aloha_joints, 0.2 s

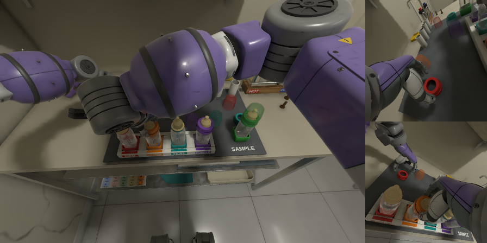R joints 122 3 -101 113 60 -99 124, 416 88 145, 0 1 -100, 97 -23 0, 44, tips 15 17 124, 24 76 125, 6 77 125, -10 43 56. L joints 112 45 -105 74 119 -41 -46, 601 190 58, 0 0 -100, -52 86 0, 64, tips 15 -7 124, 24 -86 126, 6 -86 126, -10 -40 66. Torso joints 415. Base. Head -3 53. Camera 166 -4 488, 61 -3 -80, -5 -100 0
[1.955, 0.784, -1.836, 1.285, 2.076, -0.711, -0.805, 0.67, 0.015, -0.007, 0.124, 0.024, -0.086, 0.126, 0.006, -0.086, 0.126, -0.010, -0.040, 0.066, 2.129, 0.048, -1.757, 1.974, 1.038, -1.730, 2.161, 0.46, 0.015, 0.017, 0.124, 0.024, 0.076, 0.125, 0.006, 0.077, 0.125, -0.010, 0.043, 0.056, 0.415, 0.000, 0.000, 0.000, -0.048, 0.920]

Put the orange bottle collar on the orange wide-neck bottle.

[1.957, 0.783, -1.836, 1.284, 2.076, -0.712, -0.805, 0.67, 0.015, -0.007, 0.124, 0.024, -0.086, 0.126, 0.006, -0.086, 0.126, -0.010, -0.040, 0.065, 2.067, -0.079, -1.710, 1.773, 1.180, -1.954, 2.477, 0.30, 0.017, 0.039, 0.120, 0.023, 0.066, 0.124, 0.006, 0.066, 0.122, -0.010, 0.043, 0.056, 0.415, 0.000, 0.000, 0.000, -0.048, 0.919]
